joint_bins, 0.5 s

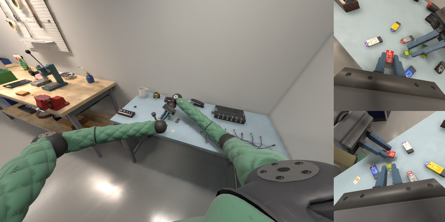R joints 33 36 -24 83 -82 99 -83, 780 -291 46, -25 76 -60, 95 32 0, 14. L joints 71 9 -101 99 -163 79 95, 753 -225 36, 76 -12 -64, -15 -99 0, 21. Torso joints 761. Camera 143 -40 682, 71 -32 -63, -41 -91 0

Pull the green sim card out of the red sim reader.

128 128 128 128 128 128 128 24 146 111 102 115 150 147 178 1 128
